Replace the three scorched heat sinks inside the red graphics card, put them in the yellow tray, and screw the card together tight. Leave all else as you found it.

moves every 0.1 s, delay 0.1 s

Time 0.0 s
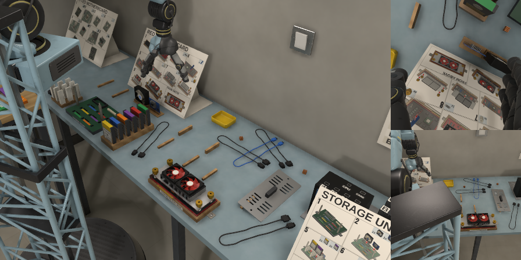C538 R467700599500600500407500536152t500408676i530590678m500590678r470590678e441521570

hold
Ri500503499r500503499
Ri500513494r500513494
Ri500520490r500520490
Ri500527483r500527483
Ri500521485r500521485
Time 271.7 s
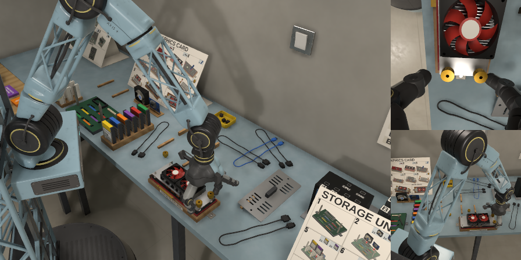C538 R506734451500600500572500570089t500447676i530625657m500559678r470623658e436574473

R520500516m500489500
R517500518m500496500
Rm500501500
R500499500m500503500
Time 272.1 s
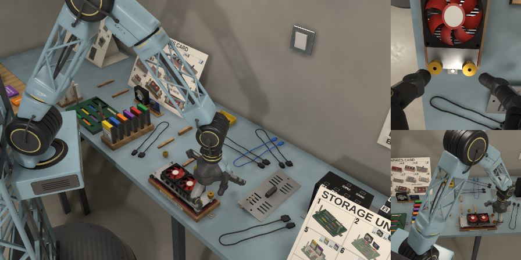C538 R512734454500600500572501569079t500446676i530625657m500549678r470623658e439576474

hold
hold
hold
R500500505
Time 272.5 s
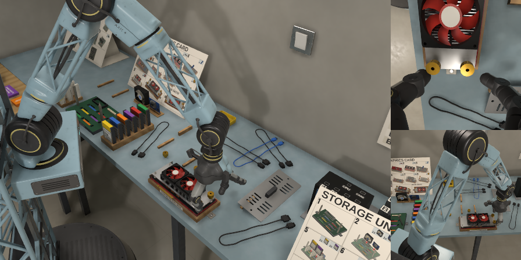C538 R512734454500600500572500569081t500446676i530625657m500551678r470623658e439576474

R500500510
R496500513
R491500516t500503500
R492500521t500506500
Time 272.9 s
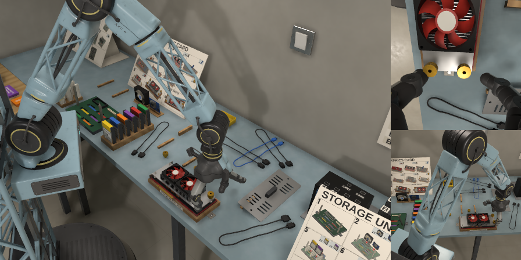C538 R512734456500600500571500570087t500441676i530625657m500551678r470623658e439575475

R495500520t500510500
R486500500t500513500
R475500480t500515500
R481499477t500509500
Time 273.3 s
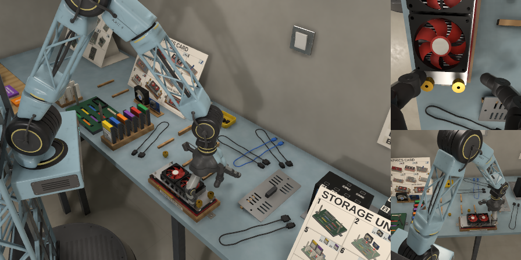C538 R506734460500600499572500570083t500445676i530625657m500551678r470623658e434573476

R498500487t500500501
R510501490t500497500
R511500485
R506500479t500498500m500495501
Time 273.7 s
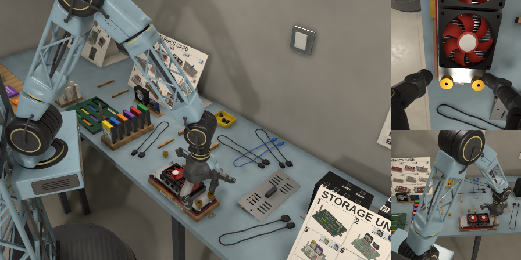C538 R505733454500600500571500570086t500448676i530625657m500557678r470623658e435574473

R502500479m500491500
R511500498t500499500m500488500
R521500519m500486500
R519500521m500496500
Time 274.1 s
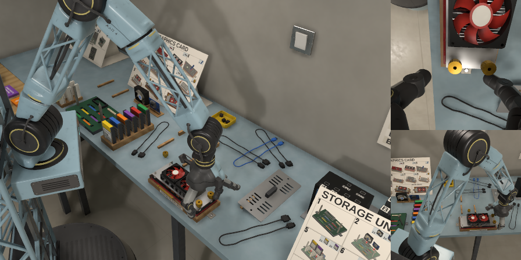C538 R509733450500600500572500569081t500447676i530625657m500551678r470623658e438575473

R507500508m500501500
Rm500503500
R500500500m500503500
hold
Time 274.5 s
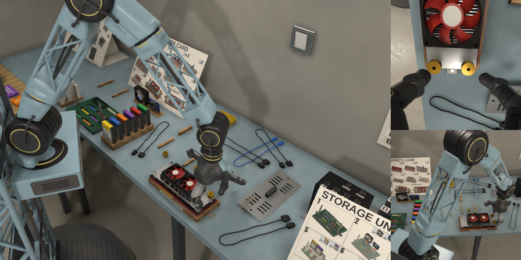C538 R512733454500600500572500569080t500447676i530625657m500550678r470623658e439576474

hold
R496498498
R492496496
R493490497
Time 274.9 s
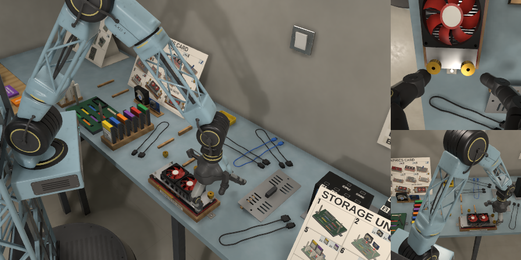C538 R511733453500600500572500569081t500447676i530625657m500551678r470623658e438575473

R495484502t500502500m500498500r500501499
R492480514t500505500m500495500
R486477525t500509500m500491500
R481476534t500511500m500489500r500502498
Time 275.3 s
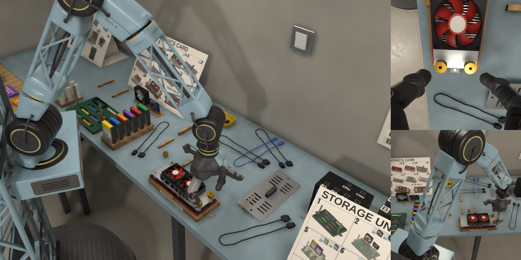C538 R508726457500600500572500569076t500449676i530625657m500548678r470623659e429570476

R478477539t500512500m500489500
R476481543t500512500m500489500
R475488545t500512500m500489500
R474497546t500504500m500498500
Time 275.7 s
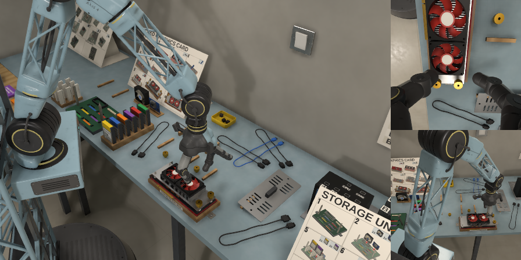C538 R500718471501600500572500569052t500461676i530625657m500536678r470622659e418565481

R474505546t500504499i500498502m500494499r500501499
R475512545t500501500i500500501m500499500r500503497
R476518543t500505500m500495500r500503497
R476520543
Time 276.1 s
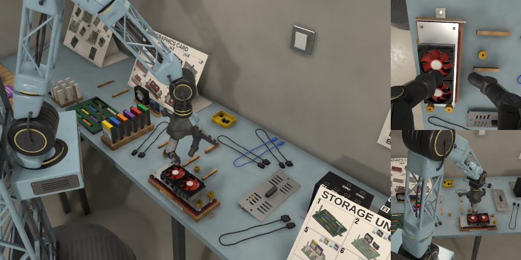C538 R487720493500600499572500569039t500467676i530625657m500530678r470621660e412563487

R476520543t500501500
R476520543t500504499i500499501m500493498r500501499e505503520
R476520542t500501500i500501499m500499500r500504497
R478518538t500503499i500500499m500496499r500503497
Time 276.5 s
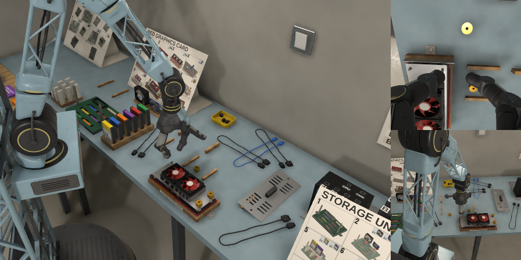C538 R477729511500600499572501569030t500471675i530623659m500524677r470620661e413564496

R482516532t500500501i500502498m500502501r500504496
R488515521i500504496m500502501
R494513511i500503497
R498508503i500505496
